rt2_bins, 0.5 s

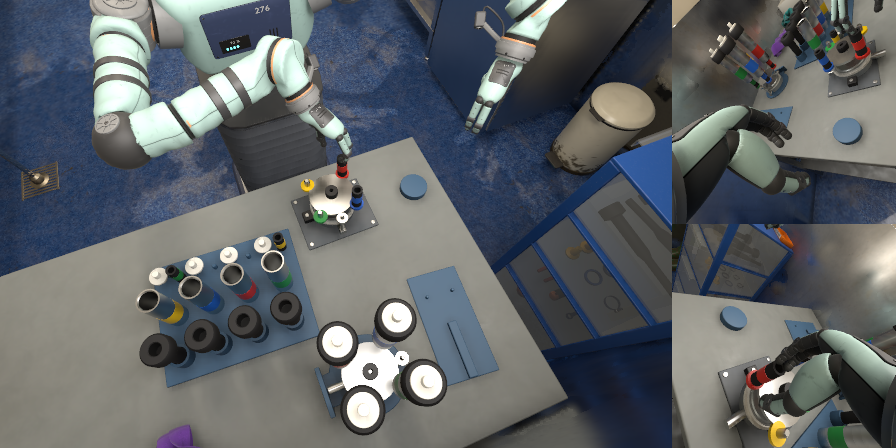R 435 80 948, 2 2 -100, 87 49 3, 40, tips 12 14 104, 20 66 106, 5 67 105. L 502 358 1001, 0 0 -100, -71 71 0, 43, tips 13 -11 104, 20 -67 105, 5 -67 105. Base. Camera 878 -62 1578, -40 13 -91, 35 94 -2

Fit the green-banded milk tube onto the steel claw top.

0 138 87 159 127 129 126 135 128 128 128 128 130 128 127 129 127 128 128 128 128 128 128 117 128 128 128 128 128 128 128 128 128 128 128 128
